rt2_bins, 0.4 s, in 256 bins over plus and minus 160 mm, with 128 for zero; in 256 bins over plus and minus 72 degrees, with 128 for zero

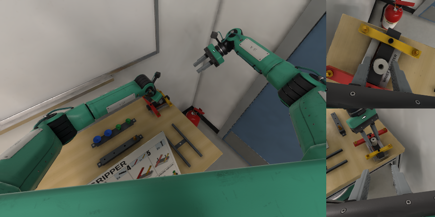R 727 -251 229, -11 76 -64, 99 15 1, 40. L 666 -33 63, 27 -30 -91, -74 -67 0, 37. Base. Camera 129 -9 742, 57 -6 -82, -10 -99 0

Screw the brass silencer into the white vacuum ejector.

0 128 128 128 128 128 128 163 126 129 151 129 128 129 170 128 128 128
